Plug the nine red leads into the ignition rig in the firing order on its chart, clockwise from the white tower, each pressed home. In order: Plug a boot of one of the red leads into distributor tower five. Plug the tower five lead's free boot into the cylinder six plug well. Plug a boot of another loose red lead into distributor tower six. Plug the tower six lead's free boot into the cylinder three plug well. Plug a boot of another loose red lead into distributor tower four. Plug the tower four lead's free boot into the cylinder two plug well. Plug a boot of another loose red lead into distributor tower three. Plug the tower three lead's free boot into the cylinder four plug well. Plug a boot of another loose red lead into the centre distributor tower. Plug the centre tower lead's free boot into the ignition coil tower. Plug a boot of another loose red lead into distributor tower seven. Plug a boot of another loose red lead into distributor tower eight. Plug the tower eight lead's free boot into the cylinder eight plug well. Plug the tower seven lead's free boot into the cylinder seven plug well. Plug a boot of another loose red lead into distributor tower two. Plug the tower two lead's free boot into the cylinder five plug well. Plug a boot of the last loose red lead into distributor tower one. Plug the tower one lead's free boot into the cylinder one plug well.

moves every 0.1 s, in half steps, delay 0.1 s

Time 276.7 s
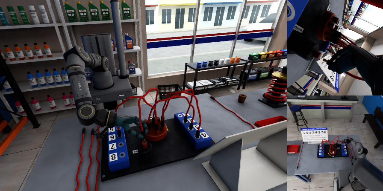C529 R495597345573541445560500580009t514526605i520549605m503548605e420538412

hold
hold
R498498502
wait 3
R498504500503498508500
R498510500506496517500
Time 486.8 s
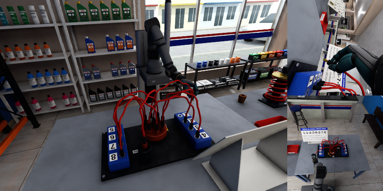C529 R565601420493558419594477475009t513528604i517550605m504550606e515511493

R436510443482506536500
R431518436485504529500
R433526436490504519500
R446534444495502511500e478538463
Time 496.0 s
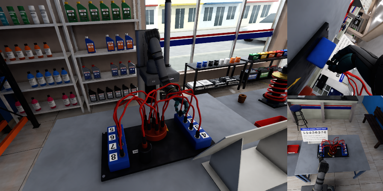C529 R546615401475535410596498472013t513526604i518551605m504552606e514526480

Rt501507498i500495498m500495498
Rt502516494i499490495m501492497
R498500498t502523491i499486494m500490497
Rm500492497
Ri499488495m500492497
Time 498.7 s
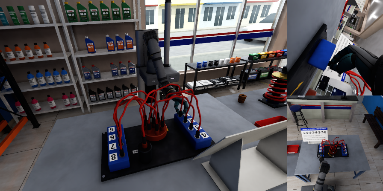C529 R546616402479540411596490473007t510529604i517547604m503551606e512528479

R497508494
hold
R499502494505502511500t506508498
R499498494508502519500t505506499m500495499
R499498494506500517500t501502500i500499500m500499500
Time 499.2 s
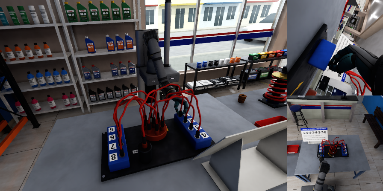C529 R546617402478540411596492472009t511528604i518548605m503551606e512527480

Rt498500500i500501500m500501500
Rt498499500m500502500
Rt499498500i500502500m500503500
Rt499498499i500503500m500503500
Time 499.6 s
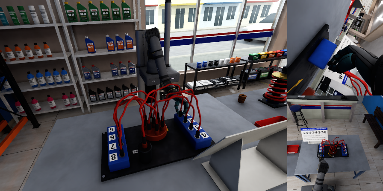C529 R546616401475541412596500472011t512526605i518548605m503552606e514525481

R498500496t499495499i500508500m500506499
Rt500492499i500511500m500506499
Rt501494500
Rt502497500i500504500
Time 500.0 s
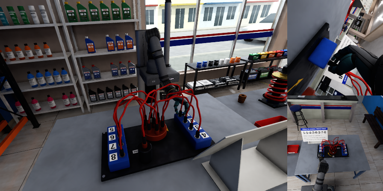C529 R546616401475541412596500472022t511522604i518556605m503557605e514525481

R500498504t501500501
R506486521
R510470537
R516452552i500499501e504450539
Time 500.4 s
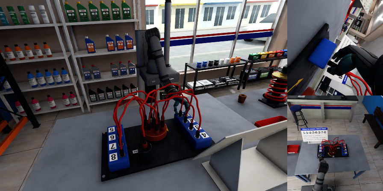C529 R546616402475541412596500472028t512519605i518560605m503560605e514524481

R516442558
R514442554
R512450541
R507468525
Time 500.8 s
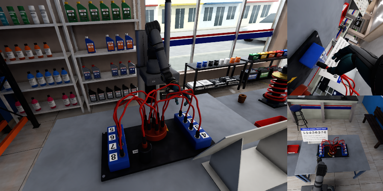C529 R549606412475541412596500472028t512519605i518559606m503560605e516514490

hold
hold
hold
hold
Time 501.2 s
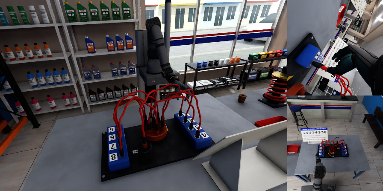C529 R550602415475541412596500472028t512519605i518559606m503560605e517511494

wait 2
R502472502t501495500i500505500m500505501
R503442506t501498500i500502500m500502501
R503412512t500493499i500507499m500506500
R502398514t500499500i500501500m500501500
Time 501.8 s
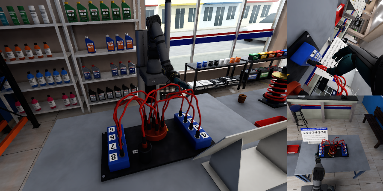C529 R551595416475541412596500472033t513516605i518562606m503563606e517508498

R503388512t500494500i500506500m500506500
R503386512t500498500i500502500m500502500
R501392510t500493500i500507500m500507500
R501402508t500498500i500501500m500501500
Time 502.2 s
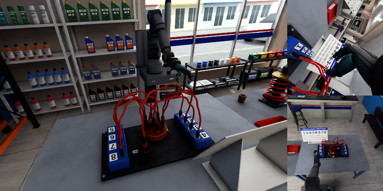C529 R551575419475541412596500473043t513512605i518567605m503567606e520499517

R500418504t500494500i500506500m500506500
R500436502t500490500i500510500m500510500
R500462500t500485500i500515500m500515500
Rt500484499i500515499m500516500
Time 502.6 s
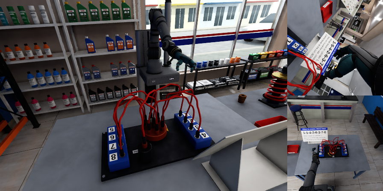C529 R552560420475541412596500472060t512503605i518576606m503576606e523496531

Ri500510498
hold
hold
hold
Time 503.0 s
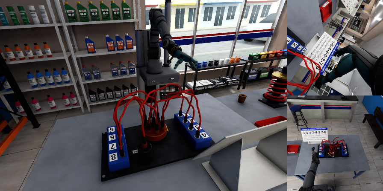C529 R552559420475541412596500472080t512490603i518587605m503589606e524496532

hold
hold
hold
hold
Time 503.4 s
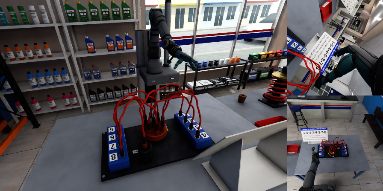C529 R552559420475541412596500472080t512490603i518587605m503589606e524496532

hold
hold
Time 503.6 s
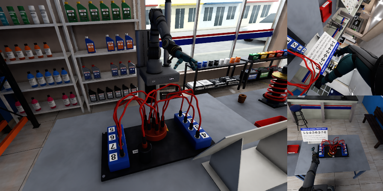C529 R552559420475541412596500472080t512490603i518587605m503589606e524496532

hold
hold
hold
hold
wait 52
done
